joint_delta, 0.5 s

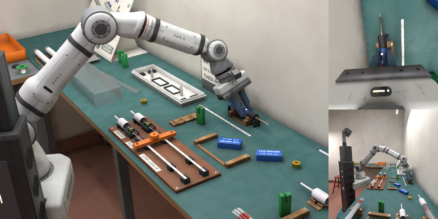R joints 79 41 77 -22 43 -89, 143 -714 37, -17 -41 -90, -42 85 -30, 21. Torso joints 305. Base. Camera -1293 -430 761, 90 -1 -43, -5 -100 -8

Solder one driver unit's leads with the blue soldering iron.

R502445469543582452480 B500500500
